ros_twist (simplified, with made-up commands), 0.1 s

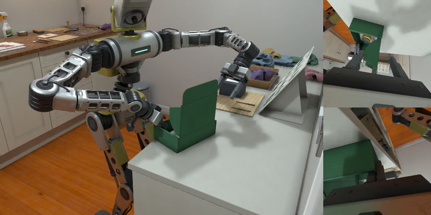R 329 -95 47, 9 70 -71, -99 13 0, 3. L 478 103 170, -9 -70 -71, 99 -13 0, 74. Base. Camera 976 -843 597, -60 68 -43, 75 66 1

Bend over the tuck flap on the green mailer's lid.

right_twist: {linear: {x: 0.000, y: 0.000, z: 0.000}, angular: {x: 0.00, y: 0.00, z: 0.00}}
right_gripper: {position: 0.000}
left_twist: {linear: {x: -0.001, y: -0.043, z: 0.143}, angular: {x: 1.02, y: -0.15, z: 0.00}}
left_gripper: {position: 0.088}
cmd_vel: {linear: {x: 0.000, y: 0.000}, angular: {z: 0.00}}
